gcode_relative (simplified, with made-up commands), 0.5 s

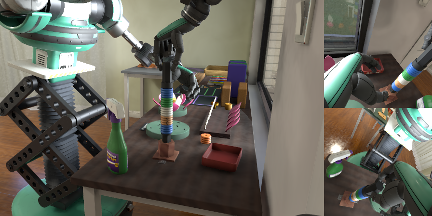R 519 -125 275, -1 -1 -100, -100 10 0, 11, tips 13 29 124, 16 66 125, 7 45 63, -10 43 56, -22 42 51. L 516 -18 175, 0 -80 -60, -100 -1 1, 55, tips 15 -12 124, 23 -82 125, 6 -82 125, -10 -40 66, -21 -39 60. Base. Camera 800 -821 370, -38 88 -28, 92 40 2

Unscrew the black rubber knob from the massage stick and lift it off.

T1 G91 G1 X0.2 Y0.3 Z0.1 A-0.3 B-0.7 C-40.0 S19.9
T1 M100 (thumb) 1.3 -6.2 0.2
T1 M100 (index) -1.8 4.8 0.1
T1 M100 (middle) 0.0 -2.1 9.4
T1 M100 (ring) 0.3 -1.7 6.9
T1 M100 (little) -0.3 -1.1 5.2
T2 G91 G1 X0.0 Y0.0 Z0.0 A0.0 B0.0 C0.0 S55.6
